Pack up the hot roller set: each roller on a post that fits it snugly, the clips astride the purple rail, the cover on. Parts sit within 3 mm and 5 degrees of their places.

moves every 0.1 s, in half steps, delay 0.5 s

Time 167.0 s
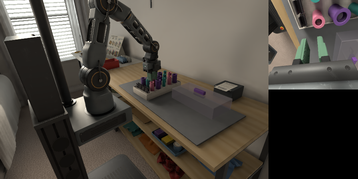C525 R521592472501600501586498552022e467488434

R608522458
R606520461
R604520461500502500500
R590518465
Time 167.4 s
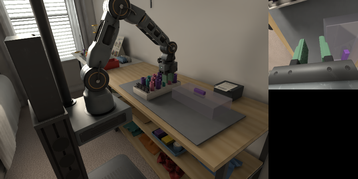C525 R543594464500600500586500551030e481494436

R573516471
R550512482498500498500
R529508490
R514504496
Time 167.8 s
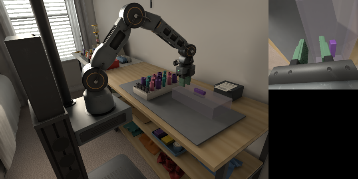C525 R565598455500600500587500550030e496504435

hold
hold
hold
R498506500502502500500
